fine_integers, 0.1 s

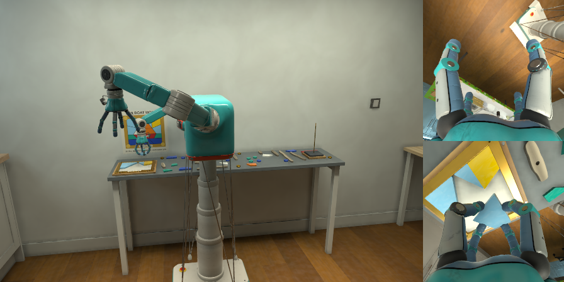R 416 -462 118, -2 -1 -100, -26 97 -1, 45, tips 0 -29 123, 28 0 123, 0 29 123, -28 0 123. L 389 428 485, 0 0 -100, 0 -100 0, 126, tips 0 73 123, 73 0 123, 0 -73 123, -73 0 123. Base. Camera 152 1605 738, -10 -96 -26, -99 11 -2
41567,-46163,11781,4021,-30977,129,4470,0,-2929,12306,2762,0,12255,0,2881,12282,-2835,0,12297,38867,42826,48474,31411,3,-23,12610,0,7271,12313,7278,0,12309,0,-7279,12309,-7277,0,12309,0,0,0

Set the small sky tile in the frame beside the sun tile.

41588,-46076,11249,4020,-30974,130,2972,0,-1731,11905,1273,-300,11667,0,1480,11785,-1328,-300,11793,38894,42834,48465,31410,3,-13,12610,0,7273,12311,7281,0,12308,0,-7280,12308,-7280,0,12308,0,0,0
